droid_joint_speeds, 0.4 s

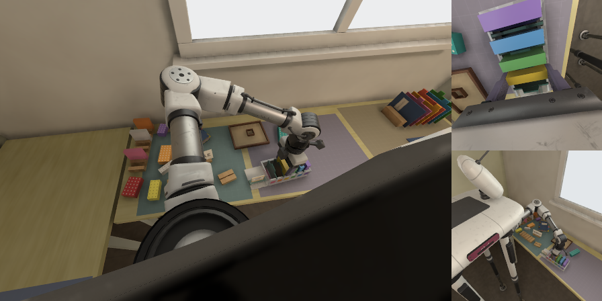R joints 1 99 105 120 -91 -73 -25, 455 -354 68, -1 1 -100, -100 9 1, 72. Torso joints 633. Base. Head -20 56. Camera 236 -24 647, 52 -19 -83, -35 -94 0

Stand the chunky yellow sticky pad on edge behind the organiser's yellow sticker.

[0.00, 0.00, 0.00, 0.00, 0.00, 0.00, 0.00, 0.20, 0.000, 0.000, 0.000, 0.000, 0.00, 0.00]
